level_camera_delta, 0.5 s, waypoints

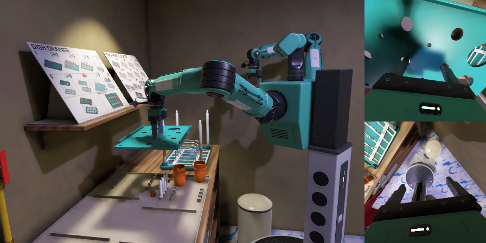R 443 122 1630, 0 100 0, 75 0 66, 110. L -115 270 1096, 0 100 -1, 17 1 99, 85. Base. Camera 546, -1 19 98, 100 4 0

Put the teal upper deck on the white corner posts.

R500500500500500500500 L555443692501505501490 B500500500
